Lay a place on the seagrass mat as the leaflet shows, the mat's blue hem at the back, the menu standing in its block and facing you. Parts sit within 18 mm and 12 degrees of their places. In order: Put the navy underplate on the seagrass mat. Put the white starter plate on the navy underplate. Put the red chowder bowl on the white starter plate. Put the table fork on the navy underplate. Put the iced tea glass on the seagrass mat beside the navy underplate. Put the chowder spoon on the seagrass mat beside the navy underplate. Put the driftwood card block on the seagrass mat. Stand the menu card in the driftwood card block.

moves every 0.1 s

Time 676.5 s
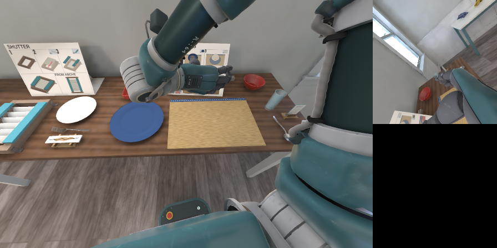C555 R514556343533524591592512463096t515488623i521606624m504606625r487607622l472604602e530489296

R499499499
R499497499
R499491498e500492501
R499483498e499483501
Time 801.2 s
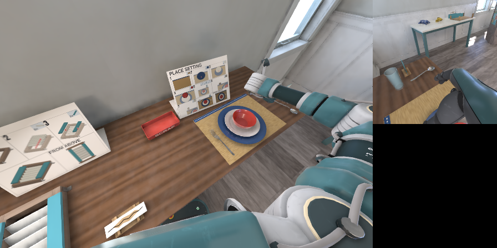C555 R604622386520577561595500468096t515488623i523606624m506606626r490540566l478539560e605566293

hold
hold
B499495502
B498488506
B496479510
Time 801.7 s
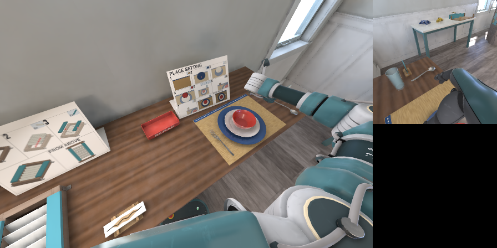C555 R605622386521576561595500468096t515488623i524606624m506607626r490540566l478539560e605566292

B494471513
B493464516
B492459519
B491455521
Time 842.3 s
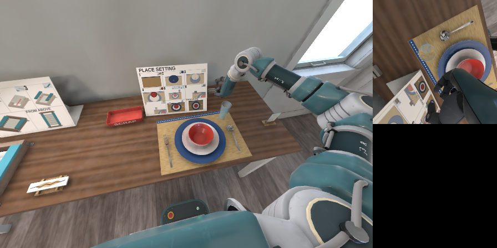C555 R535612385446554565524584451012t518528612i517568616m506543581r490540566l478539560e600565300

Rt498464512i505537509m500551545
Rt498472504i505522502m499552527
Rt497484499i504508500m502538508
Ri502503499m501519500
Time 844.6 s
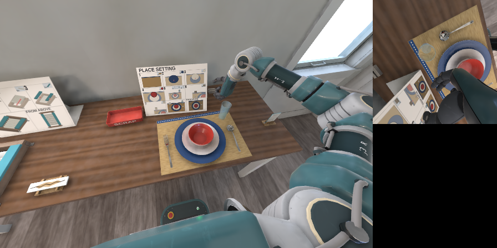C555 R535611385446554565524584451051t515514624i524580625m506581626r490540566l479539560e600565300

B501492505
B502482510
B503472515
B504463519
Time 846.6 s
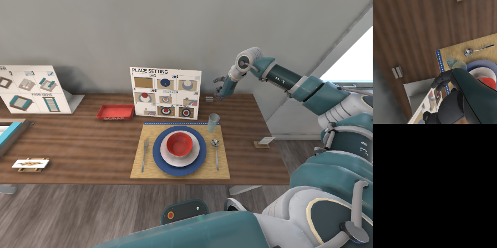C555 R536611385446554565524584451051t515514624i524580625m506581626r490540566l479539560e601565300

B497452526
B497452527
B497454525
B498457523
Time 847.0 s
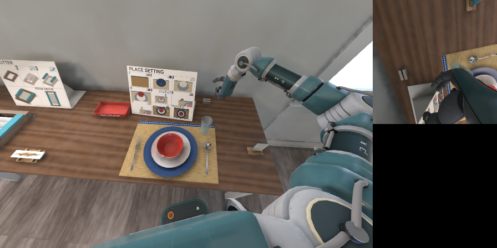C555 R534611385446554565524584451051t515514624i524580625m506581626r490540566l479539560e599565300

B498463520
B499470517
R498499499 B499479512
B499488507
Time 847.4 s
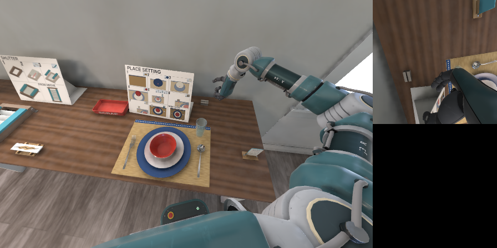C555 R534612385446554565524584451051t515514624i524580625m506581626r490540566l479539560e598565300

hold
hold
hold
hold
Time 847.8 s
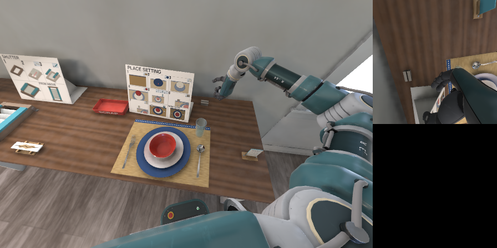C555 R534611385446554565524584451051t515514624i524580625m506581626r490540566l479539560e600565300

hold
hold
hold
hold
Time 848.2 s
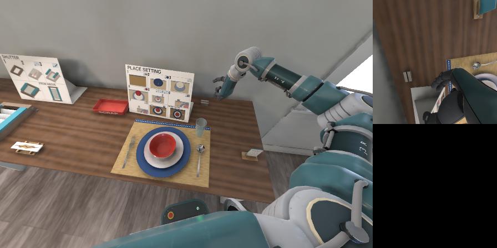C555 R535611385446554565524584451051t515514624i524580625m506581626r490540566l479539560e599565300

R498502502503495498500
R496506505506489497500
R494511509509482495500
R493514512511478493500
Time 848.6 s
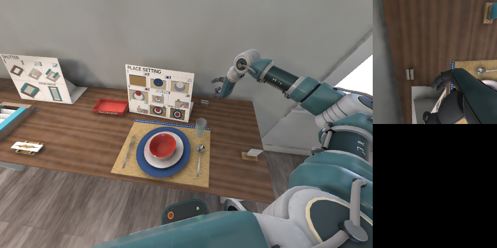C555 R533614388439551561533586461051t515514624i524580625m506581626r490540566l479539560e599567301

R493516513512475491500
R493516514513474490500
R494515514513473490500
R495515513514474489500
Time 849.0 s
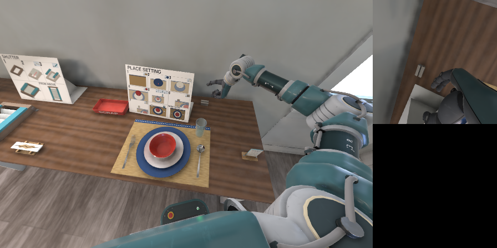C555 R530621393426550545553585491051t515514624i524580625m506581626r490540566l479539560e596570303

R496515513514474488500
R497516512514475487500
R498516512513475487500
R499516512513475486500
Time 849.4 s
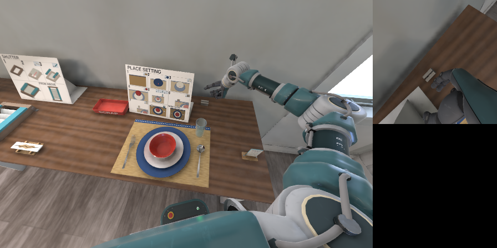C555 R529627398422556527562573528051t515514624i524580625m506581626r490540566l479539560e593572305

R499515512513475485500
R500515512513476485500
R500515511513477484500
R501515511513477484500
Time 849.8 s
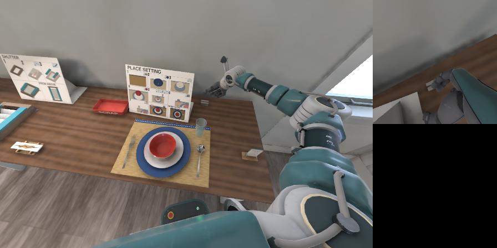C555 R530634403428568513560552560051t515514624i524580625m506581626r490540566l479539560e589575308

R501515511513477483500
R502515512513477483500
R502514512513477482500
R503514512513477482500
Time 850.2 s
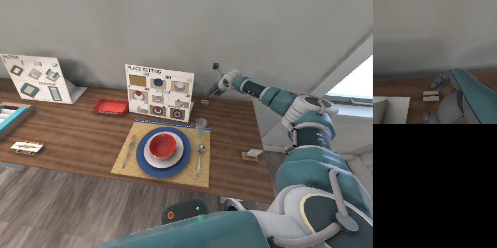C555 R531641407443582505545527585051t515514624i524580625m506581626r490540566l479539560e585577311

R503517511512478482500
R502521511511480482500
R498525509510484486500
R496528506507488490500
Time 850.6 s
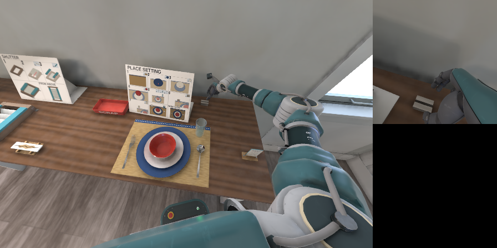C555 R533650412462592505522504597051t515514624i524580625m506581626r490540566l479539560e580580314

R495525502504494495500
R496516500
R498507498
R499501498500500500500
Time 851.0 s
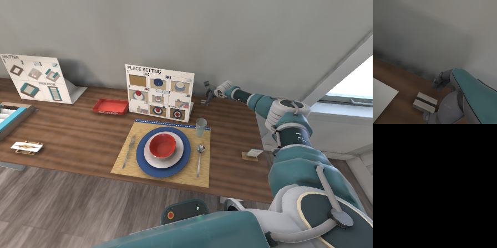C555 R532658413466594506517500599051t515514624i524580625m506581626r490540566l479539560e576583314

hold
hold
hold
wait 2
R498498498
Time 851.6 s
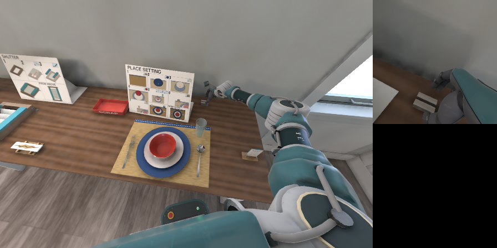C555 R532658413466594505517500599051t515514624i524580625m506581626r490540566l479539560e576583315

hold
hold
hold
R497505499
R495511499
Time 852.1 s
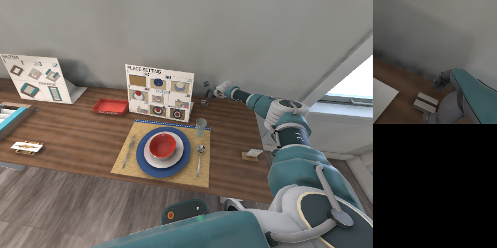C555 R531659414466594505517500599051t515514624i524580625m506581626r490540566l479539560e575584315

R494516498
R495516498
R495514498
R495510499501500499500
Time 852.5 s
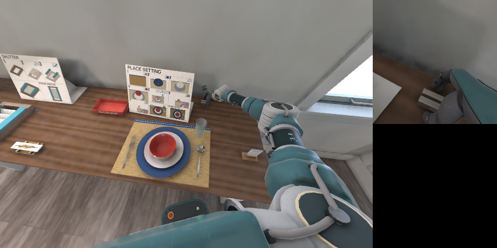C555 R529666414466594505517500599051t515514624i524580625m506581626r490540566l479539560e572587315

hold
R498501498
R500499498500500500500
Rt500503500i500497500m500497500
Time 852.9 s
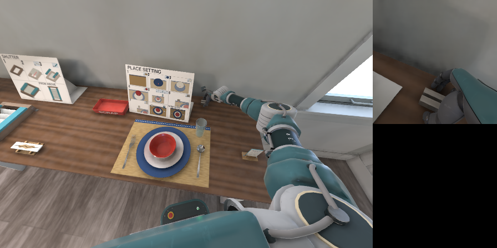C555 R529667414466594506517500599051t515514624i524580625m506581626r490540566l479539560e570588316

Rt500508500i500491500m500491500
Rt500512500i500488500m500488500
Rt500511500i500487500m500487500
Rt500511500i500494500m500492500
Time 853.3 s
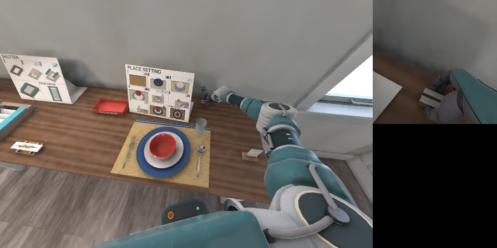C555 R529667414466594506517500599029t515524625i524568626m506568626r490540566l479539560e570588316

Rt500499500i500499500m500497500
Rt500505499i499497499m500498499r500500499l500500499
Rt501510497i499494498m500495497r500500497l500500497
Rt501516496i499492498m500494497l501500497
Rr500500497
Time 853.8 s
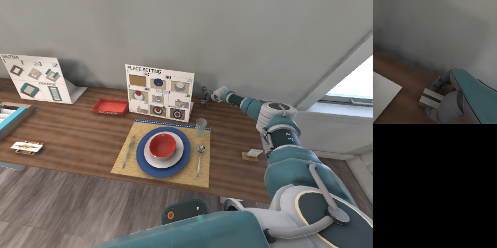C555 R529667414466594506517500599027t515524625i524567625m507567625r490540564l479539557e570588316

Rt501516496i499492498m499492498r500500497l501501497
Rt501515496i499491498r500500497
Rr500500497
Rr500500497l500500498
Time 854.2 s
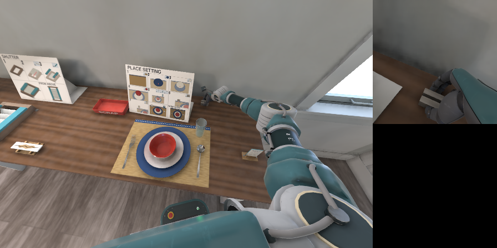C555 R529667414466594506517500599027t515525624i524567626m506567626r490540561l479540555e570588316

R499492498
R499481498i499492498r500501497l500500498
R499466498e513481501
R499454497
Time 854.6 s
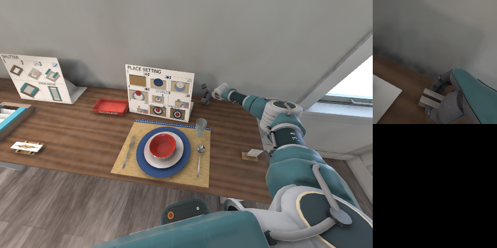C555 R529660414466594506517500599027t515524624i524566626m506567626r491541557l479540552e573584315

R499445497r499501499l500501499
R499441498
R499440498
R499440498r500502499l500501499
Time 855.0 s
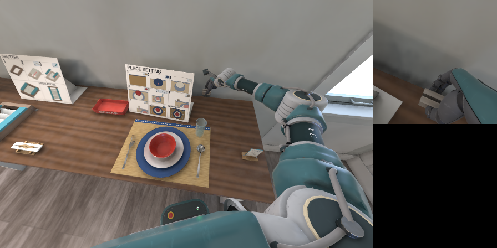C555 R529637414467594506517500599027t515524624i524566626m506567626r490542557l478541551e581573315

R498440498
R499440498
R495441495
R491442490500499500500
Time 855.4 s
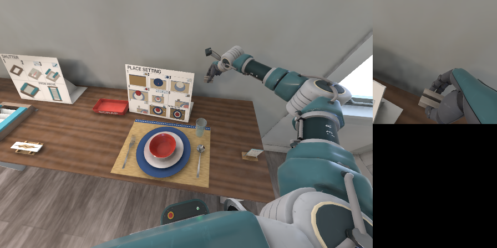C555 R529614413466594506516500599027t515524624i524566626m506567626r490543556l478542551e584564314

R481449482
R472461472
R463475465
R459487460
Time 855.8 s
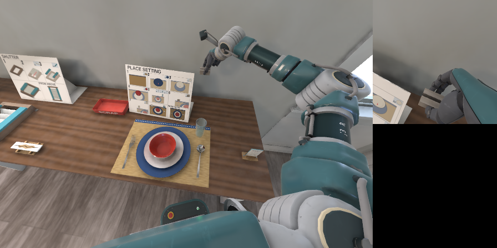C555 R519597404466594506516500599027t515524624i524566626m506567626r490543556l478542551e586558313

R456495459e498496502
R456499458e495497504
R456499459e492498506
R456500459e489500508
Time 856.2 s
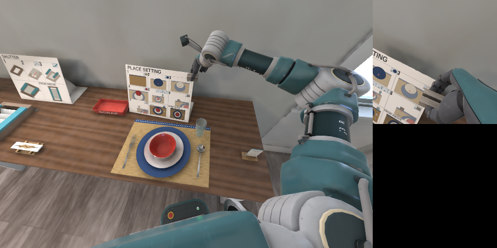C555 R502596387467594506516500599027t515524624i524566626m506567626r490543556l478542551e584557314

R454499461500499500500e484499511
R452500463e477497514
R449500468
R446500473
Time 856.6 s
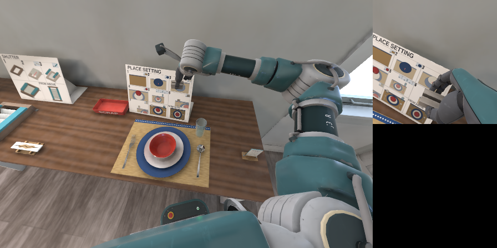C555 R483596373467594506515500599027t515524624i524566626m506567626r490543556l478542551e575556320

R444499479
R442499484
R442499489500499501500
R441499491
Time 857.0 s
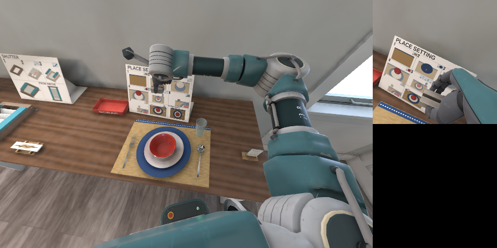C555 R460596366467594505515500599027t515524624i524566626m506567626r490543556l478542551e556555327

R441501492
R441504492
R445514493
R452527494
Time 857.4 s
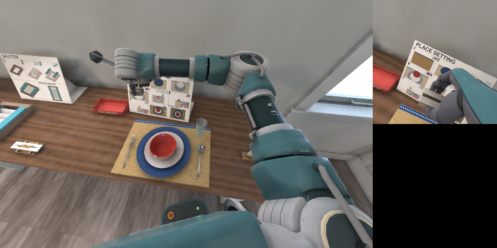C555 R437598364466594505514500599027t515524624i524566626m506567626r490543556l478542551e534556330

R464540495
R478550497
R490556498
R497558499500499500500
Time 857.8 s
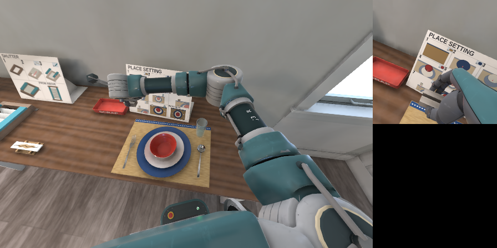C555 R427617363466594505514500599027t515524624i524566626m506567626r490543556l478542551e523565328

R500558499
R500558499
R499558499
R499556499
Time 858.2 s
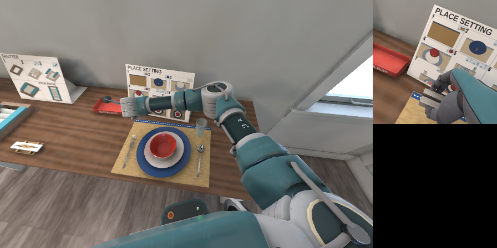C555 R427641363466594504513500599027t515524624i524566626m506567626r490543556l478542551e521577326

R500550499
R500542499
R500530498
R500520499
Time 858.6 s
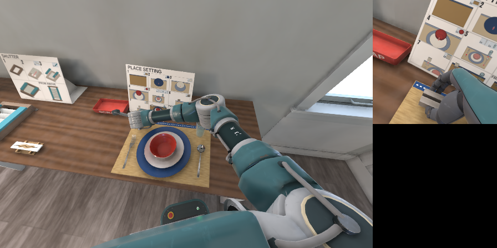C555 R427659363466594504514500599027t515524624i524566626m506567626r490543556l478542551e518587322

R500510499
hold
hold
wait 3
R500500500
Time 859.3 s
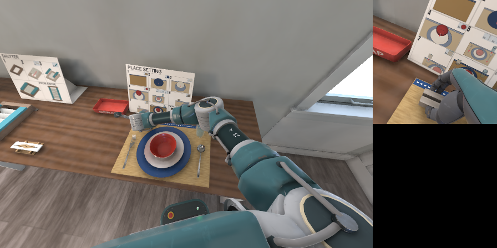C555 R427662363466594504514500599027t515524624i524566626m506567626r490543556l478542551e517588322

hold
hold
hold
R500500498
R501502498
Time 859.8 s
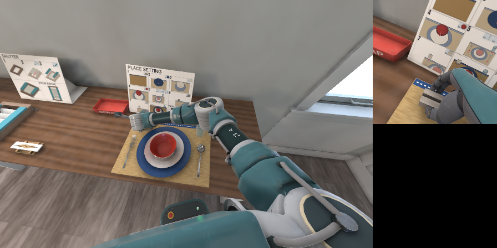C555 R427662363466594504514500599027t515524624i524566626m506567626r490543556l478542551e517588321

R502504498501501500500
R501505498
R500505498
R499505499
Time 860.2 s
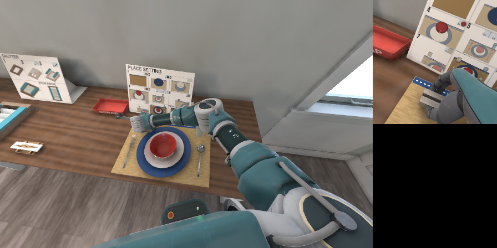C555 R427664363466594506514499599027t515524624i524566626m506567626r490543556l478542551e517589321

R500504499
R500503499
R500503499
R500503499
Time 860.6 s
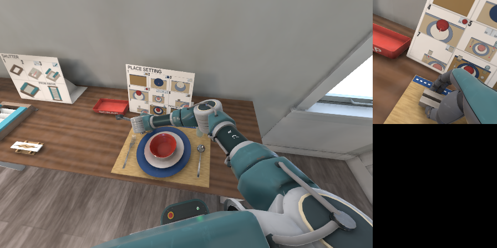C555 R427665363466594505515499599027t515524624i524566626m506567626r490543556l478542551e517590321

R500503499
R500499499
hold
hold
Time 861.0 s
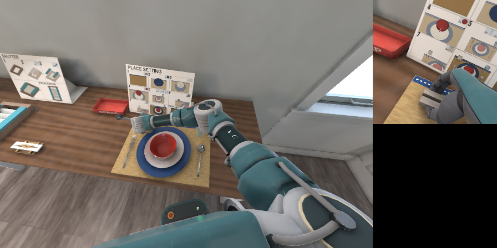C555 R427665363466594505514499599027t515524624i524566626m506567626r490543556l478542551e517590321

R499500499
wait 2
Rt501508499i499495499m500496499
Rt500501500i500499500m500499500
Rt500499500i500501500m500501500
Rt500499500i500502500m500502500
Rt500498500i500502500m500502500
Rt500498500i500503500m500503500
Rt500493500i500508500m500508500r500499502l500499501
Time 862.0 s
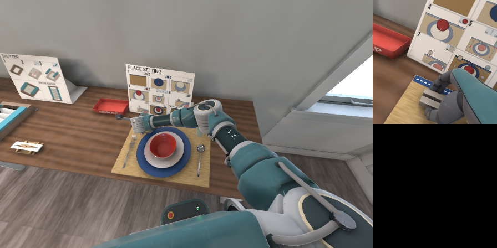C555 R427666363466594505514499599034t515521625i524570626m506570626r490543556l478542551e517590320

Rt500494500i500508500m500508500r500498506l501498505
Rt500496500r500499504l500498504
Rr500497504l501498504
Rr500498504l500499504
